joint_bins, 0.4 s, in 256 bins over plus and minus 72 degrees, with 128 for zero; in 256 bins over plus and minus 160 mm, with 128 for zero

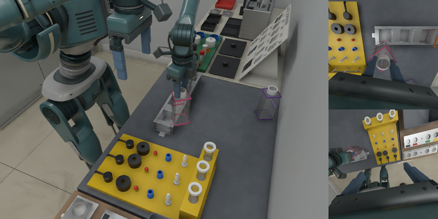R joints 129 51 -102 115 -60 97 -117, 366 -199 431, 0 0 -100, 0 -100 0, 110. L joints 102 13 -114 98 -81 68 68, 417 9 202, 1 1 -100, 22 97 1, 36. Torso joints 468. Base. Camera 626 -636 740, -29 68 -68, 92 39 0

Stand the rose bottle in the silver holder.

128 128 128 128 128 128 128 255 134 130 125 143 127 123 202 65 128 128 128 128
